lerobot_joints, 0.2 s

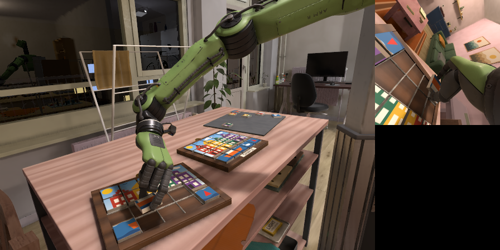R joints -42 71 41 60 26, 239 -683 64, 41 -26 -87, 73 67 14, 25, tips 15 19 124, 15 74 125, 6 45 63, -11 43 56. Torso joints 811. Base. Camera 601 -532 335, -95 -16 -29, -15 99 -5
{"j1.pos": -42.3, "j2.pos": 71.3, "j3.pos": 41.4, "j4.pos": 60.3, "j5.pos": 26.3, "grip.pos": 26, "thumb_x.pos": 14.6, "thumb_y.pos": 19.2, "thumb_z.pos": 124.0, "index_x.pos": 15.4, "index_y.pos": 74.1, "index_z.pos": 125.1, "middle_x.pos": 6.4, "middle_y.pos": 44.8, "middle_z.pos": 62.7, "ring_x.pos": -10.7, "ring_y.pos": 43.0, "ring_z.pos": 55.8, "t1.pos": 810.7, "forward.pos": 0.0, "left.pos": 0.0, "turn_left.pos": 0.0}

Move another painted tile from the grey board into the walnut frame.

{"j1.pos": -42.7, "j2.pos": 71.3, "j3.pos": 43.9, "j4.pos": 56.8, "j5.pos": 25.1, "grip.pos": 10, "thumb_x.pos": 15.4, "thumb_y.pos": 29.7, "thumb_z.pos": 122.3, "index_x.pos": 16.3, "index_y.pos": 64.2, "index_z.pos": 123.3, "middle_x.pos": 6.4, "middle_y.pos": 44.8, "middle_z.pos": 62.7, "ring_x.pos": -10.8, "ring_y.pos": 43.0, "ring_z.pos": 55.7, "t1.pos": 810.6, "forward.pos": 0.0, "left.pos": 0.0, "turn_left.pos": 0.0}
